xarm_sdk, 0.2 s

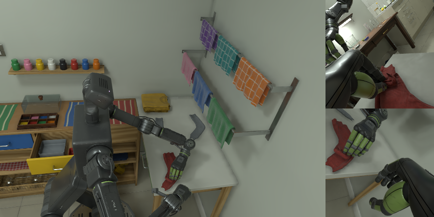R 429 -251 265, 19 18 -97, 68 68 26, 34, tips 15 22 124, 21 71 125, 4 71 125, -13 72 122, -28 74 109. L 443 -72 198, -31 -32 -89, 60 66 -45, 0, tips 13 -37 125, 18 -52 126, 3 -51 126, -12 -47 122, -28 -49 109. Base. Camera 68 -898 1383, 25 76 -60, 97 -24 10
right.set_servo_cartesian([429.3, -250.7, 265.1, 165.1, 0.2, 134.9])
right.set_gripper_position(300)
right.move_thumb(14.9, 22.3, 124.4)
right.move_index(21.5, 70.9, 125.4)
right.move_middle(3.9, 71.5, 125.3)
right.move_ring(-12.6, 72.2, 121.5)
right.move_little(-27.6, 73.9, 109.3)
left.set_servo_cartesian([443.5, -71.6, 197.6, -153.5, -0.7, 137.5])
left.set_gripper_position(0)
left.move_thumb(13.0, -37.4, 125.1)
left.move_index(17.7, -52.4, 125.9)
left.move_middle(2.8, -51.4, 125.6)
left.move_ring(-12.3, -46.6, 121.6)
left.move_little(-27.9, -49.1, 109.3)
base.move(0.0, 0.0, 0.0)

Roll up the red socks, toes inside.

right.set_servo_cartesian([429.3, -250.7, 265.4, 165.1, 0.2, 134.9])
right.set_gripper_position(303)
right.move_thumb(15.0, 22.4, 124.4)
right.move_index(21.5, 70.5, 125.4)
right.move_middle(3.9, 70.9, 125.3)
right.move_ring(-12.6, 72.3, 121.5)
right.move_little(-27.5, 73.5, 109.3)
left.set_servo_cartesian([446.3, -71.2, 195.0, -152.9, -0.7, 138.0])
left.move_thumb(17.6, -62.6, 114.3)
left.move_index(19.3, -37.2, 119.7)
left.move_middle(4.1, -44.9, 122.1)
left.move_little(-27.9, -49.6, 109.3)
base.move(0.1, 0.0, 0.0)
